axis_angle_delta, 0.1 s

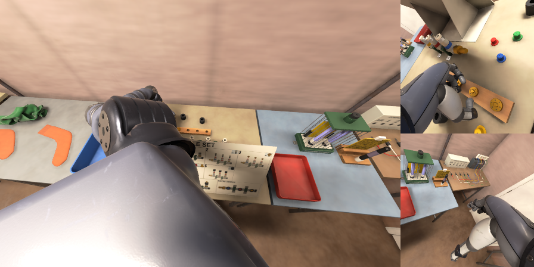R 476 -354 537, 0 0 -100, 100 0 0, 96, tips 15 -12 123, 21 106 124, 4 106 125, -13 107 122, -28 104 102. L 190 574 47, 0 0 -100, -26 97 0, 21, tips 17 -22 106, 17 -72 107, 6 -44 74, -9 -40 66, -21 -39 59. Base. Head 57 58. Camera 88 57 735, 29 44 -85, 83 -55 0

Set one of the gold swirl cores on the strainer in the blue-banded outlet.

right position: 0.0 0.0 0.0; thumb: 0.0 0.0 0.0
left position: 0.0 -0.1 -0.3; rotation: 0.93 0.14 0.33 0.1; gripper: 2.1; thumb: 0.0 0.0 0.0; index: 0.0 0.1 0.0; middle: 0.0 0.0 0.0; ring: 0.0 0.0 0.0; little: 0.0 0.0 0.0
base: 0.0 0.0 0.0
